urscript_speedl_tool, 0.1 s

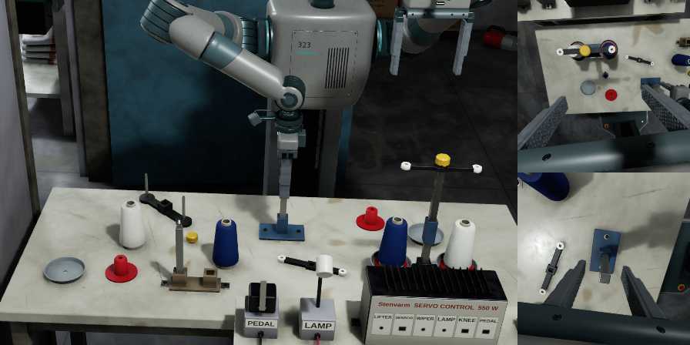R 105 1022 1687, 0 100 0, 1 0 100, 62. L 385 632 1553, 0 100 0, -100 0 -9, 128. Base. Camera 1169, 2 50 86, 100 -4 0

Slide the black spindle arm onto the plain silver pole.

speedl(in_tool([0.048, 0.019, -0.140, 0.00, 0.00, 0.13]), a=5) # right
rq_move(131) # right
speedl(in_tool([0.000, 0.000, 0.000, 0.00, 0.00, 0.00]), a=5) # left
rq_move(0) # left
set_base([0.000, 0.000, 0.00])
